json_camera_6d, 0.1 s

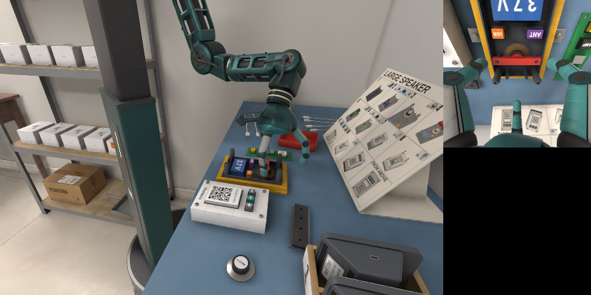R 154 33 617, 14 88 45, 68 -41 60, 114, tips 0 -65 153, 57 33 152, -56 32 152. Base. Camera 1239, 0 -88 -48
{"arm": {"position": [0.154, 0.033, 0.617], "rotation": [-0.720, -0.224, 0.656, 0.680, -0.414, 0.605], "gripper": 0.114, "thumb": [0.000, -0.065, 0.153], "index": [0.057, 0.033, 0.152], "middle": [-0.056, 0.032, 0.152]}, "base": [0.000, 0.000, 0.000]}

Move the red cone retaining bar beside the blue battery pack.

{"arm": {"position": [0.154, 0.047, 0.624], "rotation": [-0.720, -0.223, 0.657, 0.680, -0.415, 0.604], "gripper": 0.114, "thumb": [0.000, -0.065, 0.152], "index": [0.057, 0.033, 0.152], "middle": [-0.056, 0.033, 0.152]}, "base": [0.000, 0.000, 0.000]}
